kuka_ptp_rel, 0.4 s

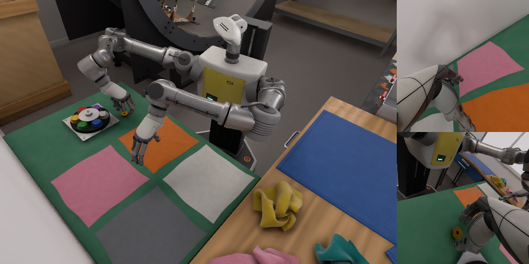R joints 57 93 -36 118 137 -81 -56, 465 -335 859, 0 0 -100, -17 98 0, 45, tips 14 20 134, 26 82 135, 7 81 135, -11 44 71. L joints 104 33 -69 85 -108 88 -106, 623 -72 905, 0 0 -100, -100 0 0, 104, tips 9 10 133, 25 -112 135, 6 -113 135, -11 -113 131. Torso joints 457. Base. Camera 1041 351 1593, -62 -32 -71, -50 86 6

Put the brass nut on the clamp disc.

R: PTP_REL {A1 -1.62, A2 -0.05, A3 -0.48, A4 0.83, A5 -1.06, A6 1.54, A7 -0.86}
R: GRIP(45.1)
